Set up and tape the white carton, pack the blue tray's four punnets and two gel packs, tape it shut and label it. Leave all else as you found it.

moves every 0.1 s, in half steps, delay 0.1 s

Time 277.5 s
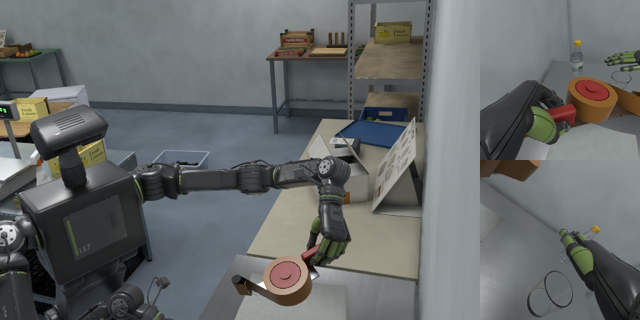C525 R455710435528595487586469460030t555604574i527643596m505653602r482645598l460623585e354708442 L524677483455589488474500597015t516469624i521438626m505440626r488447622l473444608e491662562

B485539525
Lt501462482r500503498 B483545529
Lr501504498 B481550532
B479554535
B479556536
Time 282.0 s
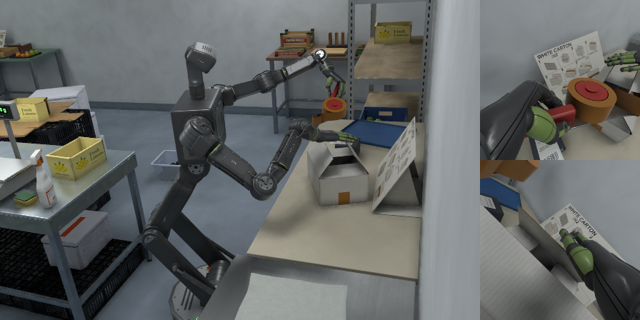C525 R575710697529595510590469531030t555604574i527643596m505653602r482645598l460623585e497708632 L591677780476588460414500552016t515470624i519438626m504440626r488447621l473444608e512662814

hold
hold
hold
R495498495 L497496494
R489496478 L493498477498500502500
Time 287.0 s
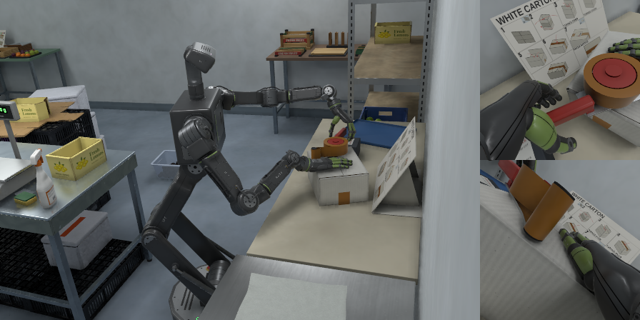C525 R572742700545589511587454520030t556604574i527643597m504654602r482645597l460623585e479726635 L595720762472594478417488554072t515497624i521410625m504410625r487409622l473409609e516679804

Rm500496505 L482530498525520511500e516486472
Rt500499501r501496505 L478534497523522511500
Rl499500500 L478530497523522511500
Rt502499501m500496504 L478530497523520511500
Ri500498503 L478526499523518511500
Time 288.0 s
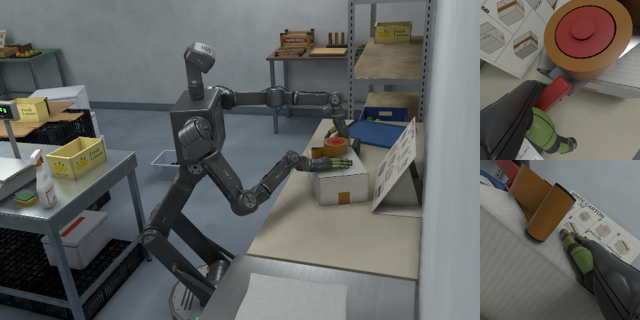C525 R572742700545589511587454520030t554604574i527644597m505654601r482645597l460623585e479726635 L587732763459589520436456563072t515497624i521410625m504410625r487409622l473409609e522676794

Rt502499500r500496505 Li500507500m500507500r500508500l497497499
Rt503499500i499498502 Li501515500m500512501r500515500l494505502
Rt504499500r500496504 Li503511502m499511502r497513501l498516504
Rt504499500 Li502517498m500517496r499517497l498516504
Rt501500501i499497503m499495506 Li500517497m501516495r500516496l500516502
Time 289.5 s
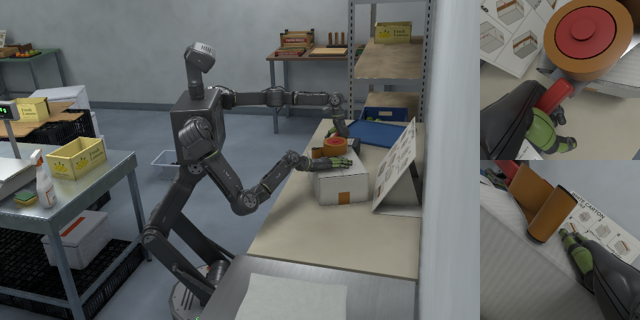C525 R572742700545589511587454520030t556604574i526643597m504653602r482645597l460622585e479726635 L587732764459589520436456563016t515497624i520468604m505464600r491465599l480461604e522676794

Rt500500501l500499501 L500498500i500502494m500506488r501507488l503504496
Ri500497503 Li500495500m500503490r501506488l503503496
Ri500497504l500499502 L500498500i501493502m500500493r500503490l502502496
Rt501499500 Li501492504m500499495r500501492l502502497
Rl500500501 Li501493505m500498495r500501492l502502496
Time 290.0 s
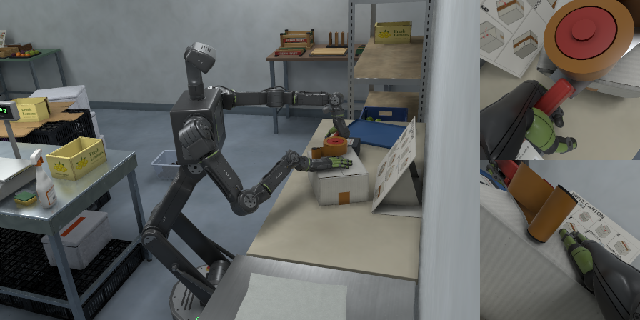C525 R572742701545589511587454520030t556604574i527643597m504653602r482645598l460623585e479726635 L587732764459589520435456563012t515497624i519469597m505472582r492475581l481468597e522676794

Rt500500501r501496504 Li500499503m500498495r500500492l503502496
Rt500500501i500497503r501496504 Li500503501m500498496r500500493l503501496
Rt499500501 Lm500497496r500498496l501497499
Rt500500501 Lm501497496r500497497l502501496
Li499503498m501497496r499496499l502502495
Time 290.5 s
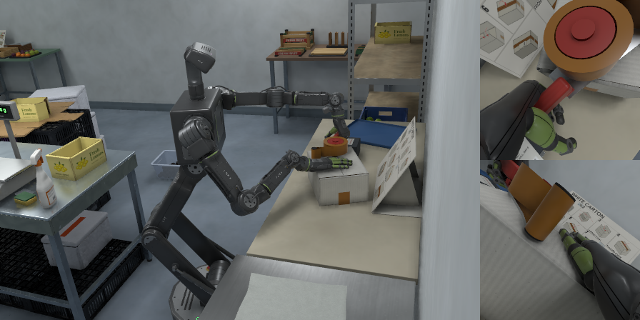C525 R572742701545589511587454520030t556604574i526643597m504653602r482645597l460623586e479726635 L587732764459589519436456563015t515497624i520466601m505469575r492475571l482470592e522676794

Li498504497m501497496r499495499l503503494
Rt497501501m502495506l501500500 Li498505496m500497495r499495500l503502494
Rt496501501 Li498505496m500498496r499495499l503502494
Li499504496r499496498l503503493
Rt499500500l500500499
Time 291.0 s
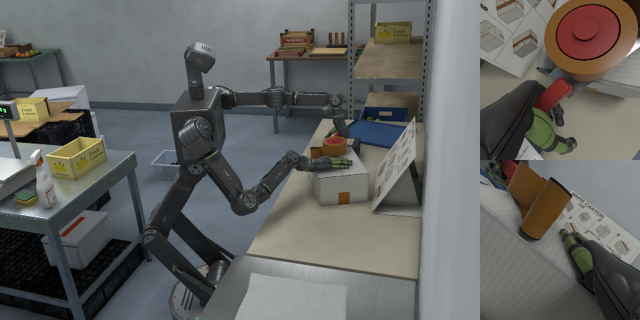C525 R572742701545589511587454519029t555604575i527643597m504653602r482645597l460623586e479726635 L587732764458589520436456562014t515497624i518469600m506467572r491470569l483472586e522676793

Rt501499500m501496505l500500499
Rt502499500l500500498 Li502498502l502500495
Ri500498503m501495505l499500498 Li502497503
Rt502499500m501492508l499500498 Li502496504
Rt502499500m501493507l499501497
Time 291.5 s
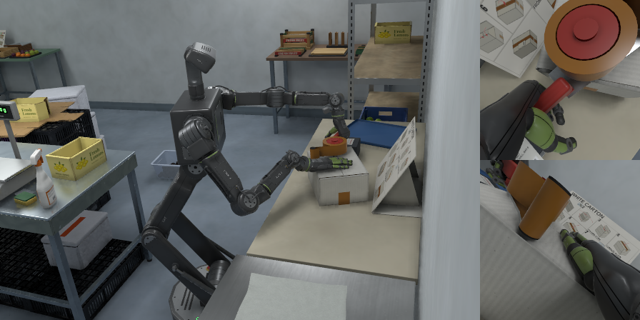C525 R572742700545589511586454520029t554604574i527643597m505653602r483645598l461622586e479726635 L587732764458589520436456563016t515497624i520466602m506466571r491470569l483472580e522676793

Ri500497504m500496504l499501496 Lt495488500i499504493m499497496l502500495
Rt504499500i499496504m500497503l499502495 Lt497472500r500498499l502501494
Ri499495505m500496504l499502495 Lt499466498
Rt502499500i499498502l500500501 Lt504465495i500501499
Rt501499500i500498501 Lt507464488
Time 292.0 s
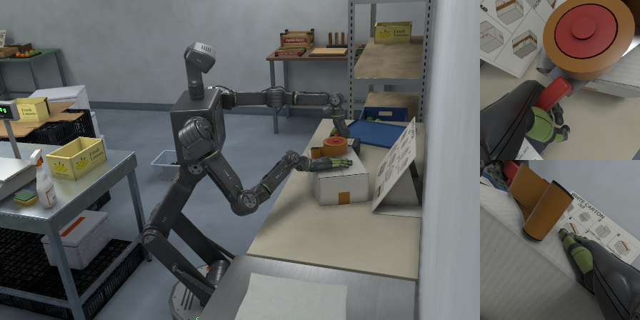C525 R572742701545589511586454520030t557604574i526643598m504653602r482645598l460625581e479726635 L587732764458589520436456563000t512471624i520467597m505466571r491470568l482472577e522676793

Ri500498501m501496504r501497504l500499502 Lt503464482m500498496r499498499
Rt501499500i500498501l500499502 Lt504465479
Rt503499500i500498500 Lt506468478i499505497r500498498
Rt504499500 L500498500t505481488m500500497r500498498l503501498
Ri500495503 Lt504485491
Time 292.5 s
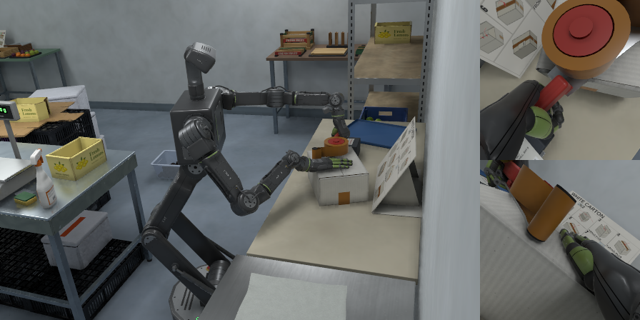C525 R572742700545589512587454520030t556604574i527644597m505653602r483645597l460623585e479726635 L587732764458589520436456563000t511447613i520464600m505464570r491469568l482472577e522676793

Rt500499501i500497502r500496504l500500499 Lt504486493
Rt498500501i500497502
Rt497500501
Rt499500501i500498502l500499501 L500478500
Rt499500501i500499501 L500446500
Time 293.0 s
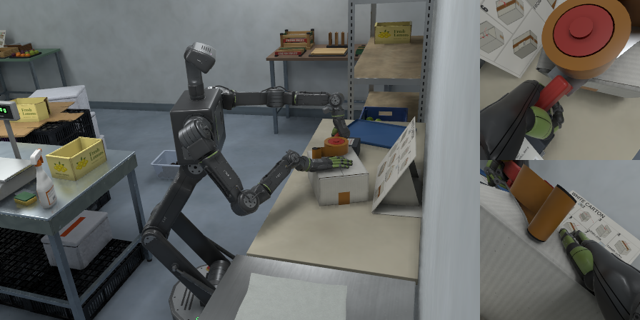C525 R572742700544589511587454520029t556604574i527642596m504654601r482645597l460623584e479726635 L587732764458589520436456563000t511448613i520464600m505465570r491469568l483472578e522676793

Rt499500501i500498503 L500424498
Ri500499502 L498426498
Ri500499503m501495506l501499501 L504434497499500494500
Ri500497504l501499502 L517436492498502480500
Rt498500501i500496505 L530420488501502458500
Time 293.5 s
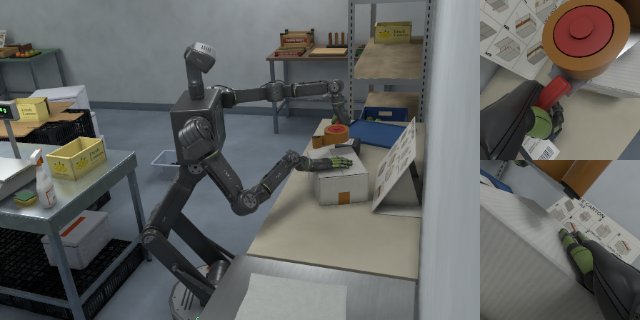C525 R572742701544589511587454520030t556604574i527643596m504654601r482645597l460623585e479726635 L588715764463590521434458562000t511448614i520464600m505465570r491469568l483472577e522670795

Ri500497504 L538394483502504436500e475468557
Ri500497504r501496504 L531386478501506426500e470470563
Rt498500501l501500500 L515400478502504434500e467482552
Rt497500501i500498503l500500499e506496497 L505418478503504442500e473492543
L503422478503504444500e477494538
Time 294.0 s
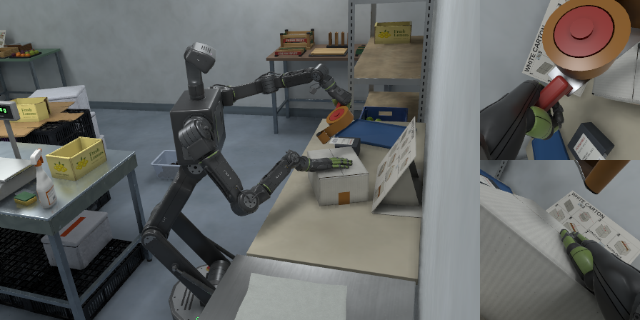C525 R572742701545589511587454520029t554604574i527643597m504654602r482645597l460623585e479726635 L598689759519594527423498564000t511448614i520464600m505465570r491469568l483472577e516663808

Rt498500501r502496505l500500501 L493418473504504436500
L478408463506506420500
Ri500497503 L465406453508508414500
Rt499500501 L460422445511508423500
Rl500498501 L465442439511506441500
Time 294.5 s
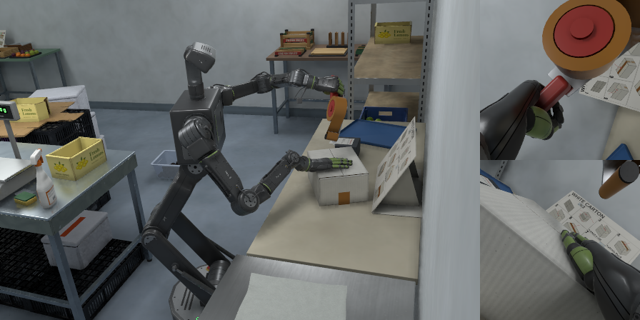C525 R572742701545589511587454520029t552605575i527644597m504654602r482645597l460623585e479725634 L595665750576557531441541570000t511448614i520464600m505465570r491469568l483472577e509664817

Rt498500501i500498502m501494506l500498502 L476458433513504463500
Rr502495505l500499500 L490470420516502484500
L498478397521500494500e555476416
Rt498501500m502495505 L501484373526500501500e562464389
Rt498501500i501498503l500501500 L504488355530500504500e557464362
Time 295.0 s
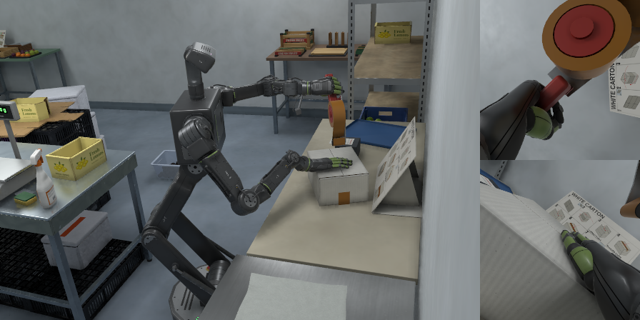C525 R572742701545589511587454520029t551605575i526644597m504653602r482645597l460622585e479726635 L592656728588531536454540579000t511448614i520464600m505465570r491469568l483472577e518665805

L503496347532500504500e543464350
Rt499500500i501497503l500500501e504500500 L504504349532500504500e527466348
Ri500495504m502494506l500500499 L503518361532500504500e510478356
Ri500496504 L503520377530502502500e498482371
Rt501499500i500497502l500499500 L500548397528502503500
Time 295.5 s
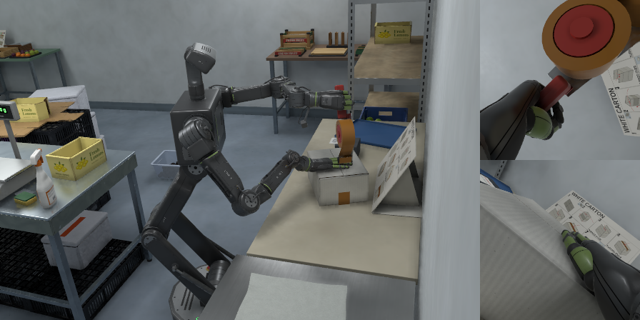C525 R572742700545589511587454520028t551605574i527643597m505653602r483645597l460623585e480726635 L593657688587520545452512587000t511448614i520464600m505465570r491469568l483472578e528656766

Ri499497503m501494507l500500499 L503566412526502503500
Rt500500501 L503588426524500503500
Ri499497504m500494507r500496505 L502590452516500502500
Rm500494506l499501498 L500584480508502501500
Rt498500500i499497504 L500580502502502502500
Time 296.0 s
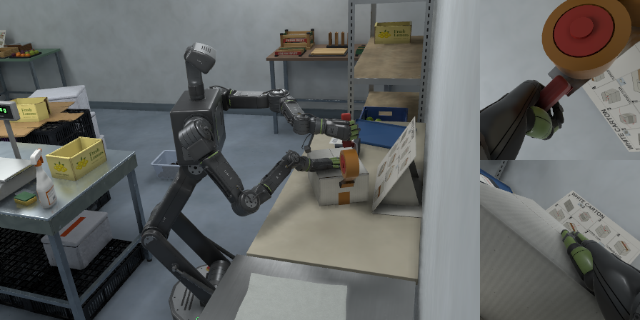C525 R572742700545589511586454520028t552605575i527643597m505653602r483645598l461622586e479726635 L594677668587510549452491587000t511448614i520464600m505465570r491469568l483472578e524662740

Rt499500500i499498503r500496504 L499564508e498548504
Rr500497503l499501497 L499532506e498534504
Rm500495506l499501497 L500506504
Rr500496504l499501496
Ri499497503l499502495
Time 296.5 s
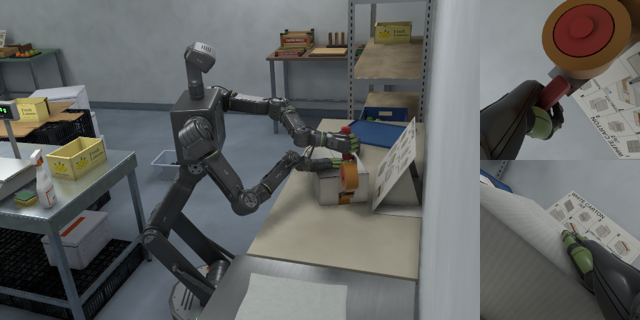C525 R572742700545589511586454520028t550605574i527644597m505653602r483645597l460623586e479725634 L594688668587510548453490587000t511448614i520464600m505465570r491469568l483472578e523671739

Rl499502495
Ri499497502m500495505l500500501
Rl500500501 L501498506
Rl501499502
Ri499497504m500494506l501499502 L499496506
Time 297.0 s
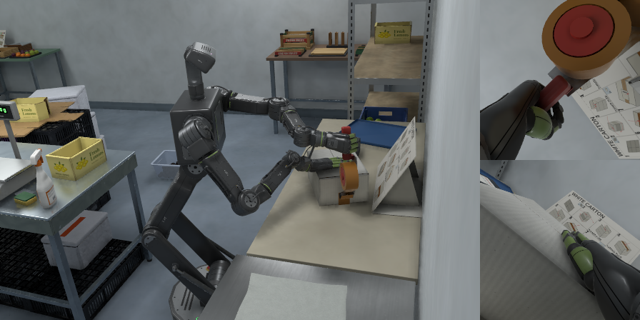C525 R572742700544589511587454520028t550605574i527643596m504654602r482645597l459624583e479725634 L594688669587510548452490587000t511448614i520464600m505465570r491469568l483472578e523671740

Ri499497504
hold
Ri499497503 Lt503486493i499504499m500498498r499498499l502500498
Lt497491498i499504500r499499494l500496500
Lt497491499m500499499
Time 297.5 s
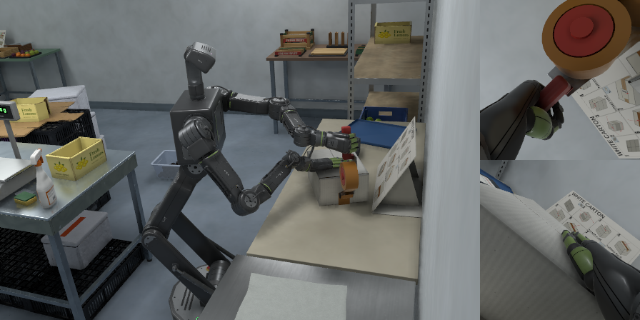C525 R572742700544589511587454520028t550605574i527643597m504653602r482645597l460623585e479725634 L594688669587510548453490588000t510448614i520464601m505464570r491469568l482472578e523671740

Li500503499
Ri499497504 Lt500487495
Rr500496505 Lt502487494l501498499
Lt502486494
Rm500494507
hold
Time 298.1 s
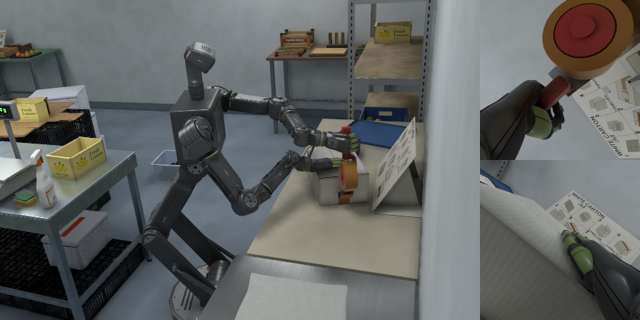C525 R572742700544589511587454520028t550605574i527644597m504653602r482645597l460623585e479725634 L594688669587510548453490588000t509451617i520464602m505464570r491469567l481468578e523671740

Rr500496504
Ri500497503 L500498502
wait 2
Rr500496505 L497496506
Rm500494506 L497496522
L499496540500502502500
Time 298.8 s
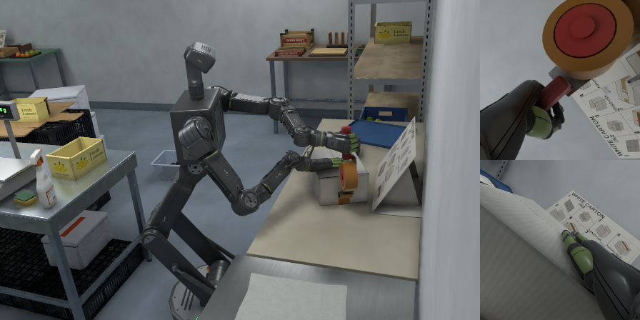C525 R572742700545589511587454520028t550605574i527643597m504654602r482645597l460623585e479725634 L594688670587510548453490588000t508451617i520463602m505464570r491469567l481468578e523671740

Rr500497503 L500496550
L498496546
L499496528
Rr500496504
Ri499497504 L501498508l501498499
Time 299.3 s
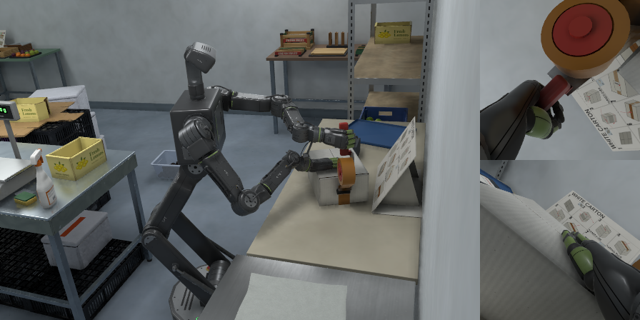C525 R572742700544589511587454520028t550605574i527643597m504654602r482645597l460623585e479725634 L594688679587511547453492588000t509451617i520463603m505464570r491469567l481468578e526672751

Rr500495505 Ll501497499
L501498508m500500499
Ri499497503 L501498512i500503498
L500494514r500500495
Ri499498502 L501480512
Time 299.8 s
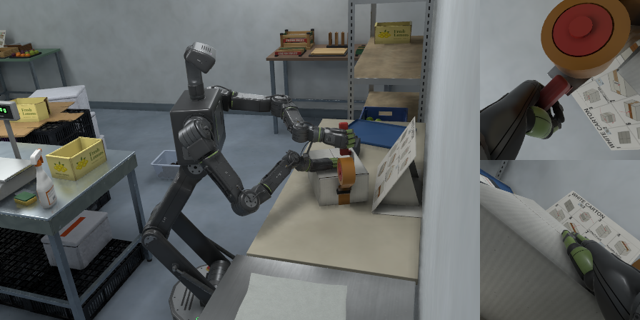C525 R572742700545589511586454520028t550605574i527644597m504653602r482645597l460623585e479725634 L594688679587512548453493588000t509450617i520462603m505464571r491469567l481467578e526672751

Ri499497503 L503464510e503474506
L503448508e503466504
L503442508e503464504
Ri500497503 L500450514506502503500e505468511
L500458518504502502500
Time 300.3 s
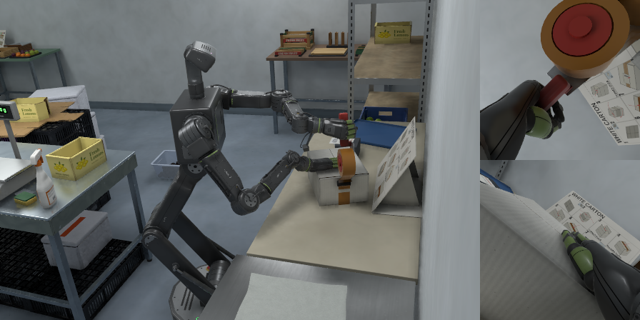C525 R572742700545589511586454520028t550605574i527643597m504653602r482645597l460623585e479724635 L594677680587512548453494588000t509450617i520462603m505464571r491469567l481467578e527667752

Rm500494507 L501466522502502500500
Ri499497504 L503470527502502500500
L501486544500502502500
R496520498m500495506r500495506 L499504558496502501500
R496500498i500497504m500495505 L500514563494500501500
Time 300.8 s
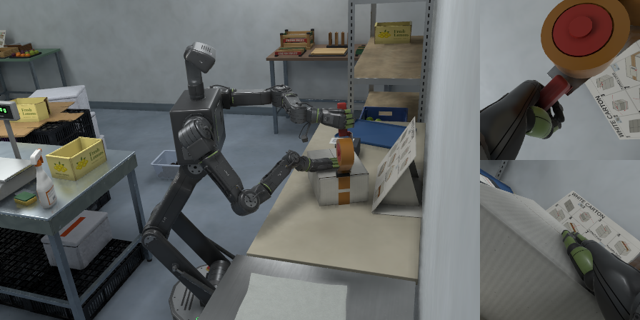C525 R572742700544589511587454520028t550605574i527644597m504654602r482645597l460623585e479725635 L593670687587515546453500589000t509450617i520462603m505464571r491469567l480467578e528664759

R488478499 L501522555496500501500
R444480493t502499500i500498502m500495505r500496504 L500522530
R395492485500498502500t504499500i500500499m500496503r500497503 L499518510506500499500
R367502480500496502500t504499500i500502497m500503497r500503496e421524450 L496516501
R373508482m500503497r500505495e423518454 L497518506508500499500e499500506
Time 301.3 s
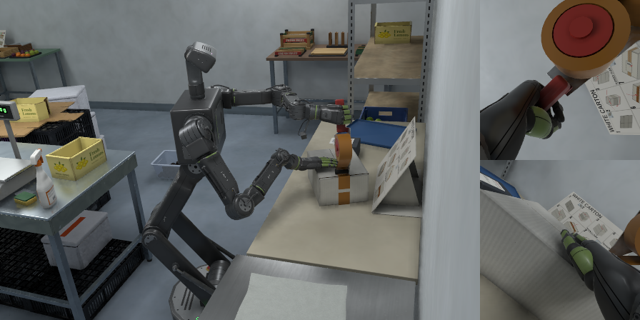C525 R557739698542590511588457521025t554604574i527641600m504648607r482640603l460623585e473727630 L593671695587519545453507588000t509450617i520462603m505464571r491469567l480467578e528666769

R423528491i500502498m500505495 L500522536500500500500e497504538
R474542499 L499528570490500499500
R498536504r500501499 L498532598484500498500
R498526504497500506500r500499501 L499534611482500498500
R498520502r500497503 L499536621482500498500e460526616
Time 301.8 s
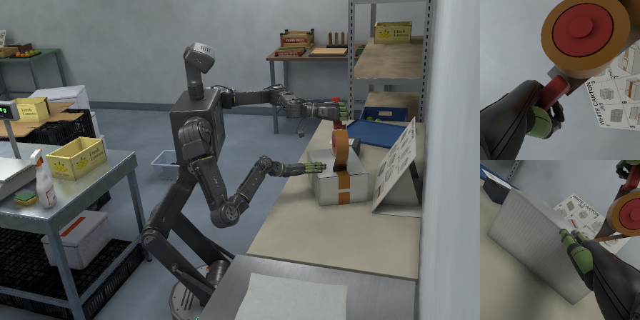C525 R543743696544589511586454522033t555604574i526647592m504657597r482649593l460626581e460731624 L592674711587525542453520586000t509450617i520462603m505463571r491469567l480467578e526670783

Ri501496505m501496505r501497504 L499536627482500498500e447520618
Ri501495506m501495506r501495505l501496505 L497532627488500499500
Ri502494507m501494507r501495506 L497530621492500499500
Ri502494508m501493508r501494507l501495506 L498526617494498497500
Ri502493508m501493508r501493508l501495506 L496526614496498498500e425500584
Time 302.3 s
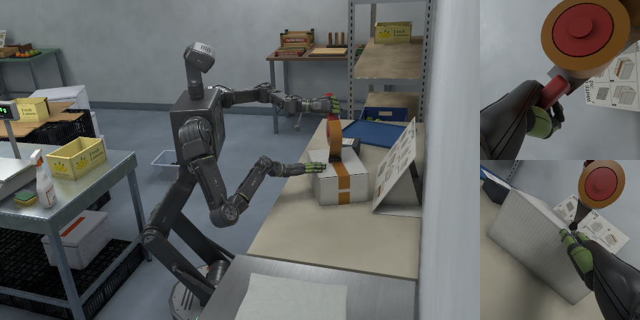C525 R543743696545589511586454522033t555604574i526647593m504657598r482648593l459625582e459730624 L591680743588533535454537580000t509450617i520462603m505463571r491469567l480467578e511676813

Ri502493508m501493508r501495506l501494507 L496526612496500498500e422492577
Ri502492508m501492509r501494507 L499526611494500499500e421492567
Rl502494506 L499528609492500499500e422492557
Ri502492508m502492509r501494507l502494506 L498528602492500497500
Rm502492509r501494507 L498528598494500497500
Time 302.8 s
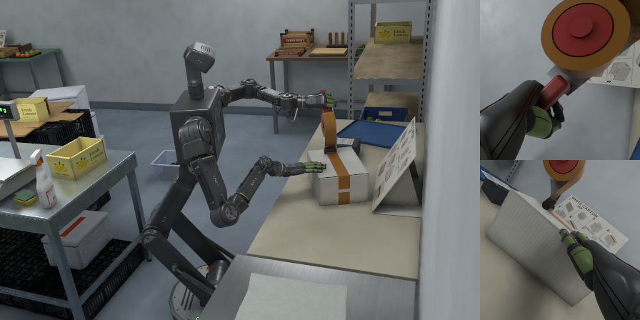C525 R544742696546588511586453522031t555604574i526644595m504655600r482646596l460623585e460730624 L590685772588536531454549574000t509450617i520462603m505463571r491469567l480467578e490674833

R494524501499498512500i502492508r502494507l502494506 L499526591494500499500
R494526501i502492508m502492509r502494507l502495505 L498518578498500500500
Ri502493508l502495505 L499508560502500498500
Rr501494506 L500500532
Ri501492509m501493507l502496505 L499496510
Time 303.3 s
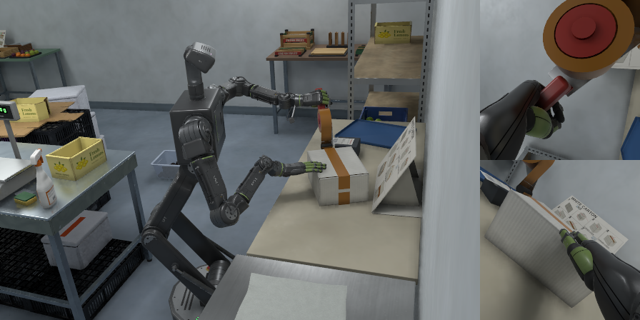C525 R544742697546588511585452521030t555604574i527644596m504654602r482645597l460622585e459731624 L589689792588537529454553571000t509450617i520462602m505463571r491469567l480466578e476672840

Ri502493508m502492507
Rm502493507
Rm502493507
Ri502492508r502494506
L500498496
L499498494
Ri502493507r501494507
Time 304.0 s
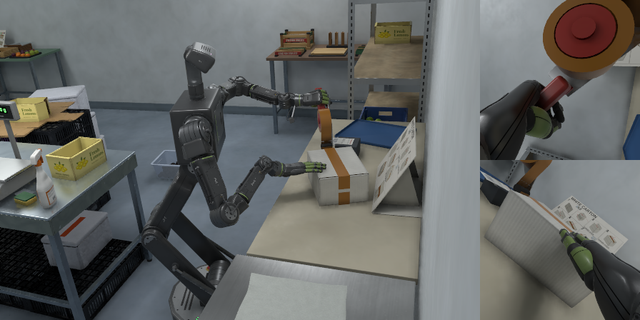C525 R544742697546588511585452521030t555604574i527644597m504653602r482645597l460622586e459731624 L589690793588536529455552572000t509450617i520462602m505463571r491469567l480466578e475671840

Rm501493508 L499496496496500501500
Ri501493507
Rl502496504
Rr501494506 L499502496
Rm501493507 L497512488496498503500
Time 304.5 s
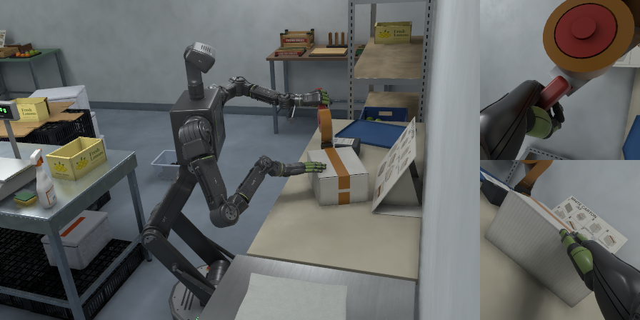C525 R544742696546588511585452521030t555604574i527644597m504654602r482645598l460622586e459731624 L589690792588536529455553572000t509450617i520462602m505463571r491469567l480466578e475672840

Rl501497504 L498518482
L499518478
L499514474
Rl501497503 L498506466
L498500468
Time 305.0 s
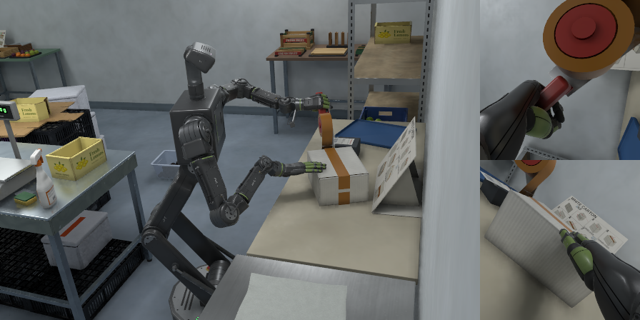C525 R544742697546588511585452521030t555604574i527644597m504654602r482645597l460623586e459731624 L589694788588537530453553571000t509450617i520462602m505463571r491468567l480466578e478674839

Ri502492507l502497503 L499496476m500500499
Rm502492507l502497504 Lt501489495
Rr502494507
Ri502491508
Rm502493508l502498503 L497506490
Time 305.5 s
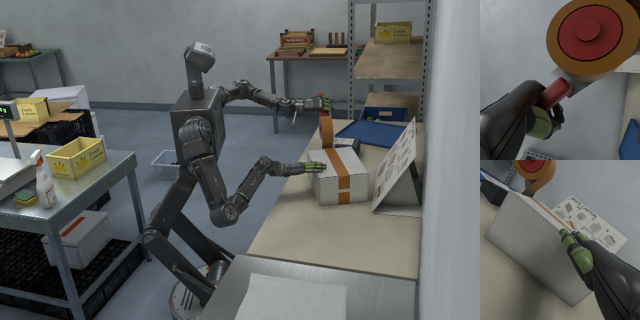C525 R544742697546588511585452521029t555604574i527643596m504653601r482645597l460623585e459731624 L590695785588536531453551573000t508451617i520464602m505464571r491468567l480466578e480675838

Ri502492508m502494507r502494506l502497503 L497524490
Rm502493508r502493506l502498503 L497536492e505514495
Ri501491509m501492508 L497534492e505512495
Ri501492509 L498522498e500508498
Rm501492509l501497503 L497510508e496502501
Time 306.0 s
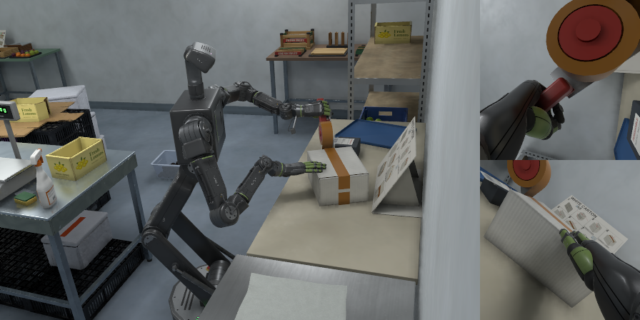C525 R544742697546588511585452521030t555604574i527643596m505654601r483645597l461623585e459730624 L590702785588536531454551573000t508451617i520464602m504464571r491468567l480466578e480678837

Rr501494506l501496503 L497500528
Ri501492509l501497503 L495496554492498501500
Rl501497503 L496488564
Rm501493508r501495507l501496503 L496474548i500503498
Ri501493508l501497503 L499446528
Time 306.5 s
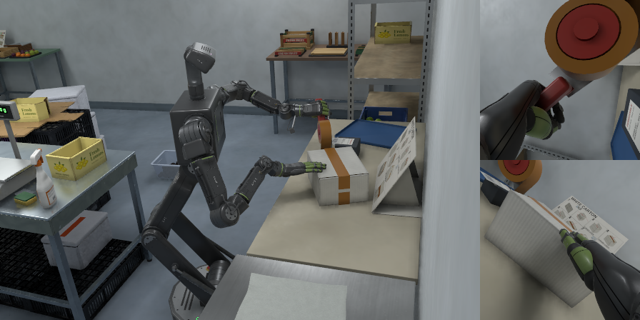C525 R544742697546588511585452521030t555604574i527644597m504654602r482645597l461623585e459731624 L589703795588537530453552571000t508450617i520463602m505464571r491468567l480466578e475675840

R494526499m501493507r502493508l501496504 L500420518498500502500
Ri502494507m501492508r502494506l500498502 L501394512500500502500
Ri502493508r502493507l500497503 L500378504502500502500
Ri502492508m502493507r501494506 L498392498
Rm502492507r502493507l500498502 L497444496
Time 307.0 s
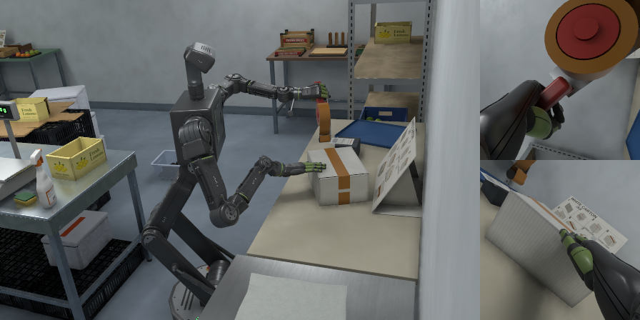C525 R544742697546588512585452521030t555604574i527644597m504654602r482645597l460622585e459731624 L589680800588537531453551572000t508450617i520463602m505464571r491468567l480466578e471667842

Ri502493507l500498503 L498486498498500502500
Ri502494506
Ri502493506m502492508
R494518499m502493508 L507500493491500505500
R494500499i502492507 L520506484478498513500
